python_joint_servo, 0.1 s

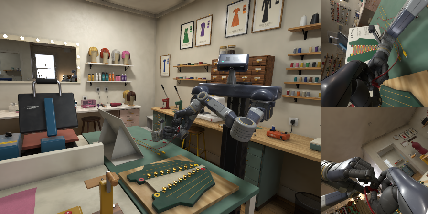R joints 76 28 -78 88 141 -73 -24, 410 -114 1073, -35 93 13, 83 24 50, 0, tips 18 37 105, 18 58 108, 6 45 63, -10 43 56, -22 42 51. L joints 0 82 -71 106 45 -87 13, 414 -123 1078, 50 14 -85, -28 96 -1, 10, tips 18 -29 107, 18 -65 107, 6 -43 74, -10 -40 66, -21 -39 60. Torso joints 587. Base. Camera 1197 527 1380, -69 -71 -17, -72 69 3
right.servo_j([1.334, 0.494, -1.365, 1.536, 2.464, -1.281, -0.413])
right.gripper.move(0.000)
right.move_thumb(0.018, 0.037, 0.105)
right.move_index(0.018, 0.058, 0.108)
right.move_middle(0.006, 0.045, 0.063)
right.move_ring(-0.010, 0.043, 0.056)
right.move_little(-0.022, 0.042, 0.051)
left.servo_j([0.002, 1.428, -1.244, 1.853, 0.788, -1.510, 0.229])
left.gripper.move(0.010)
left.move_thumb(0.018, -0.029, 0.107)
left.move_index(0.018, -0.065, 0.107)
left.move_middle(0.006, -0.043, 0.074)
left.move_ring(-0.010, -0.040, 0.066)
left.move_little(-0.021, -0.039, 0.060)
torso.move(0.587)
base.move(0.000, 0.000, 0.000)

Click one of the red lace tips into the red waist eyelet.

right.move_thumb(0.021, 0.058, 0.092)
right.move_index(0.023, 0.037, 0.093)
left.servo_j([0.009, 1.416, -1.253, 1.852, 0.779, -1.497, 0.225])
left.move_thumb(0.017, -0.029, 0.106)
left.move_middle(0.006, -0.043, 0.075)
left.move_little(-0.022, -0.038, 0.060)
